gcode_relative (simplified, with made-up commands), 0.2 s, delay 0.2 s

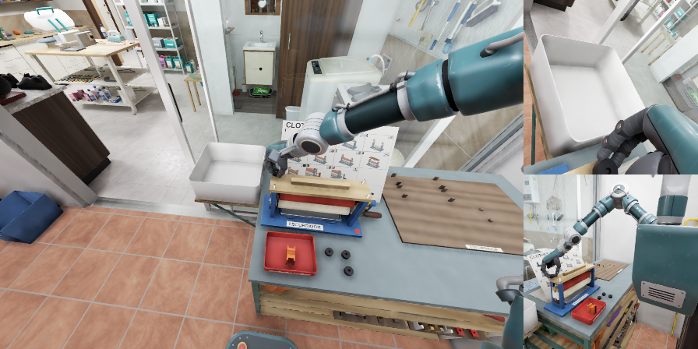R 559 25 200, 1 1 -100, 73 69 1, 17, tips 15 30 124, 24 62 125, 6 63 126, -10 42 56, -22 42 51. Base. Camera 135 11 623, 69 10 -72, 14 -99 0

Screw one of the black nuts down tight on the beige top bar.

G91 G1 X0.0 Y-0.3 Z-0.4 A0.1 B-0.3 C-11.4 S2.6
M100 (thumb) -0.5 2.4 -0.4
M100 (index) -0.4 -1.7 0.0
M100 (middle) 0.0 -1.3 0.0
